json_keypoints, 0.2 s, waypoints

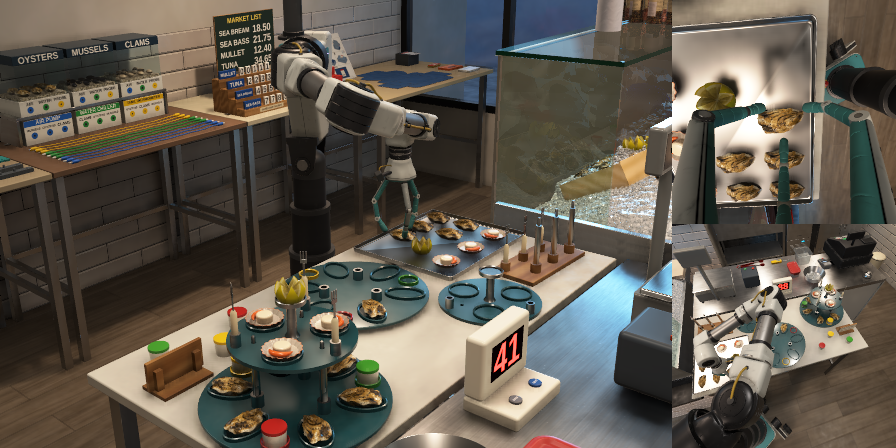R 301 -186 34, 0 0 -100, -46 89 0, 66, tips 0 -39 199, 34 19 199, -35 20 200. Base. Camera 602 -2171 820, -22 91 -36, 97 22 -2
{"arm": {"points": [300.7, -186.1, 154.2, 320.4, -223.9, 34.2, 280.7, -148.1, 34.3], "thumb": [0.0, -38.9, 199.4], "index": [33.8, 19.3, 199.4], "middle": [-34.5, 19.8, 199.7]}, "base": [0.0, 0.0, 0.000]}

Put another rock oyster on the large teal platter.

{"arm": {"points": [300.8, -186.2, 137.2, 320.4, -224.1, 17.1, 280.6, -148.1, 17.2], "index": [34.0, 19.5, 199.4], "middle": [-34.5, 19.4, 199.7]}, "base": [-0.1, -0.1, 0.000]}
